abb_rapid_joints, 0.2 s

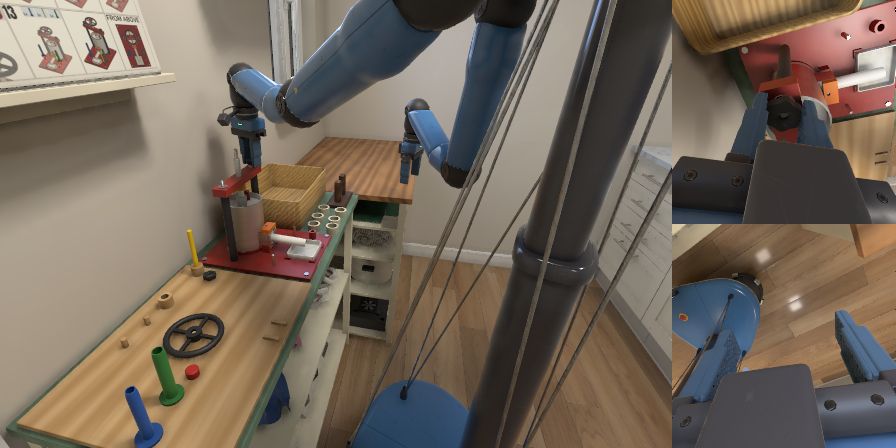R joints 46 1 114 0 -115 -46, 323 -467 141, 0 0 -100, 0 -100 0, 94. L joints -24 55 45 0 -101 -72, 662 -47 250, 0 0 -100, -99 11 0, 32. Torso joints 803. Base. Camera -63 658 557, 46 -75 -47, -85 -53 1
T_ROB_R: MoveAbsJ [46.0,1.3,113.5,0.1,-114.8,-45.9], vmax, fine, tool0;
T_ROB_R: g_MoveTo 94.0;
T_ROB_L: MoveAbsJ [-24.2,55.4,45.3,0.1,-100.7,-72.2], vmax, fine, tool0;
T_ROB_L: g_MoveTo 31.7;
Set_torso [803.3];
Set_base [0.0,0.0,0.0];

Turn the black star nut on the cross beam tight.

T_ROB_R: MoveAbsJ [46.0,1.2,113.6,0.1,-114.8,-45.9], vmax, fine, tool0;
T_ROB_L: MoveAbsJ [-24.4,54.9,46.3,-0.3,-101.0,-100.7], vmax, fine, tool0;
T_ROB_L: g_MoveTo 21.7;
Set_base [0.0,0.1,0.0];
